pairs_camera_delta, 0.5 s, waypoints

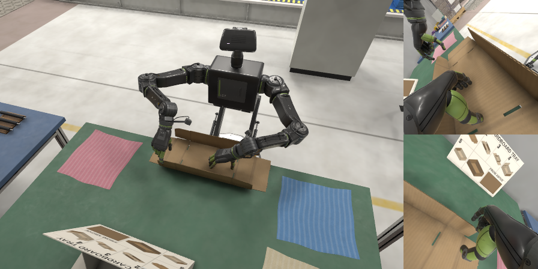R -166 98 1191, 1 68 73, -34 69 -64, 44, tips 15 7 120, 15 88 121, 6 44 74, -10 40 66, -22 39 59. L 102 147 1224, 0 69 73, 95 24 -23, 77, tips 15 -1 124, 21 -92 125, 4 -92 125, -12 -93 122, -27 -93 108. Base. Camera 1014, -2 -68 -73

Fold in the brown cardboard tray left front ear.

R: position x=-1 y=+15 z=+24 rotation rx=+0.5 ry=+0.9 rz=+1.2 grip=-1 thumb thumb_x=+0 thumb_y=+0 thumb_z=+0 index index_x=+0 index_y=+0 index_z=+0 middle middle_x=+0 middle_y=+0 middle_z=+0 ring ring_x=+0 ring_y=+0 ring_z=-1 little little_x=+0 little_y=+0 little_z=+0 | L: position x=+1 y=+11 z=+11 rotation rx=+0.5 ry=+0.6 rz=-0.7 grip=-15 thumb thumb_x=-1 thumb_y=-12 thumb_z=+1 index index_x=+0 index_y=+0 index_z=+0 middle middle_x=+0 middle_y=+2 middle_z=+1 ring ring_x=+0 ring_y=+0 ring_z=+0 little little_x=+0 little_y=-1 little_z=-1
